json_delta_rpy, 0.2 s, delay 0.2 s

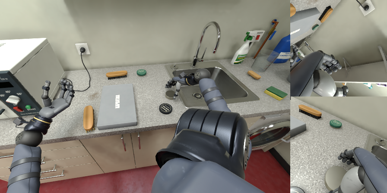R 323 -635 42, 24 28 -93, 82 -58 4, 89, tips 15 -5 124, 21 98 126, 4 99 125, -12 99 121, -28 99 105. L 625 -172 254, 13 -49 86, -18 85 50, 45, tips 15 -17 124, 21 -77 126, 4 -77 125, -12 -78 122, -28 -80 109. Camera 99 -66 566, 43 -58 -69, -80 -60 0

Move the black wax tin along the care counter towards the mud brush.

{"right": {"position": {"x": 0.3, "y": -0.1, "z": -6.5}}}
